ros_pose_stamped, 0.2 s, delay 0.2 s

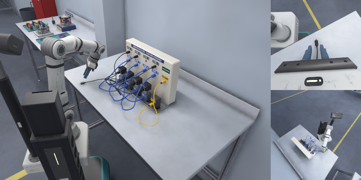R 379 -133 72, -5 50 -86, 100 10 -1, 29. Base. Camera -869 -287 811, 80 -13 -58, -16 -99 0
pose: {position: {x: 0.3786, y: -0.1333, z: 0.0720}, orientation: {x: -0.650, y: -0.714, z: -0.174, w: 0.196}}
gripper: {position: 0.0286}
base: {forward: 0.0000, left: 0.0000, turn_left: 0.000}

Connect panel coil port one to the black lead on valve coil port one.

pose: {position: {x: 0.3790, y: -0.1201, z: 0.0430}, orientation: {x: -0.642, y: -0.722, z: -0.170, w: 0.193}}
